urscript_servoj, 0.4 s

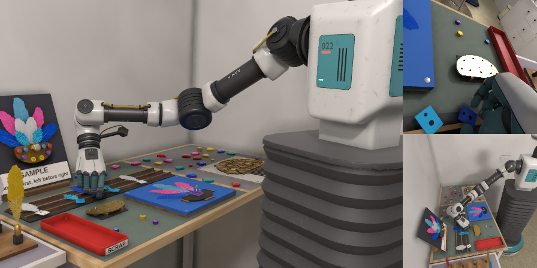R joints 25 48 59 80 -97 -96, 398 -509 7, 0 0 -100, 24 97 0, 15, tips 17 26 106, 17 68 108, 6 43 74, -10 40 66, -22 39 59. Torso joints 356. Base. Camera 772 538 391, -56 -81 -18, -83 56 4
servoj([0.4429, 0.8412, 1.0215, 1.3932, -1.6853, -1.6837])
rq_move(215)
set_thumb([0.017, 0.026, 0.106])
set_index([0.017, 0.068, 0.108])
set_middle([0.006, 0.043, 0.074])
set_ring([-0.010, 0.040, 0.066])
set_little([-0.022, 0.039, 0.059])
set_torso([0.356])
set_base([0.000, 0.000, 0.0000])

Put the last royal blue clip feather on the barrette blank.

servoj([0.4411, 0.8413, 1.0225, 1.3937, -1.6845, -1.6832])
rq_move(237)
set_thumb([0.017, 0.031, 0.106])
set_index([0.018, 0.060, 0.108])
set_middle([0.007, 0.043, 0.074])
set_little([-0.022, 0.040, 0.059])
set_base([0.000, 0.000, 0.0004])
